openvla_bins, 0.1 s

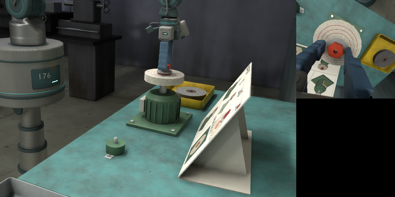R 70 -128 1185, -4 95 32, 27 -30 92, 55. Camera 489, 5 -94 -33

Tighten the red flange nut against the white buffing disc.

123 128 127 130 85 114 156
